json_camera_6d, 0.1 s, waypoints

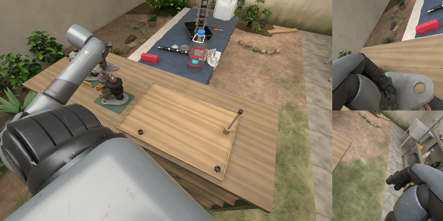R 576 241 306, 0 59 81, 68 -59 43, 96, tips 17 -13 122, 29 106 123, 6 107 125, -18 107 121. L -321 -230 736, 0 59 81, 30 77 -56, 5, tips 17 -34 123, 24 -57 125, 6 -54 124, -13 -42 57. Base. Head 43 54. Camera 721, 0 -59 -81
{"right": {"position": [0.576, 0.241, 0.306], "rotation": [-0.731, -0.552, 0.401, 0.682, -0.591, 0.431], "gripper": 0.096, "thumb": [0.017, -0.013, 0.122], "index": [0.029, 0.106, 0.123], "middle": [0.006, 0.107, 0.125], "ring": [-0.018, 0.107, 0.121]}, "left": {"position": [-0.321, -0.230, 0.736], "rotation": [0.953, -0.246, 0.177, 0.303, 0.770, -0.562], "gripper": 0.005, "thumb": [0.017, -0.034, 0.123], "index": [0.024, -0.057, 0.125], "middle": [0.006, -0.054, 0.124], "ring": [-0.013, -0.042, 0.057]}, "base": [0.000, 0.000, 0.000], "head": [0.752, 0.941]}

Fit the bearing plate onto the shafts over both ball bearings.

{"right": {"position": [0.576, 0.242, 0.306], "rotation": [-0.731, -0.552, 0.401, 0.682, -0.591, 0.431], "gripper": 0.096, "thumb": [0.017, -0.013, 0.122], "index": [0.029, 0.106, 0.124], "middle": [0.006, 0.107, 0.125], "ring": [-0.018, 0.107, 0.121]}, "left": {"position": [-0.346, -0.209, 0.735], "rotation": [0.954, -0.239, 0.180, 0.300, 0.768, -0.566], "gripper": 0.000, "thumb": [0.020, -0.060, 0.112], "index": [0.023, -0.040, 0.118], "middle": [0.006, -0.044, 0.119], "ring": [-0.013, -0.041, 0.058]}, "base": [0.000, 0.000, 0.001], "head": [0.746, 0.941]}
